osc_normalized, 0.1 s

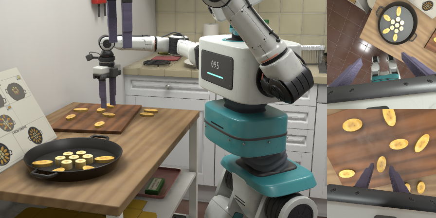R 327 -614 70, 1 0 -100, -81 -59 0, 49. L 440 -19 405, 0 0 -100, 0 -100 0, 128. Base. Camera 804 1228 556, -36 -90 -26, -93 37 -1

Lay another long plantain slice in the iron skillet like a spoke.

[0.001, 0.001, -0.078, 0.003, 0.007, -0.007, 0.23, 0.000, 0.000, 0.000, 0.000, 0.000, 0.000, -1.00, 0.000, 0.000, 0.000]
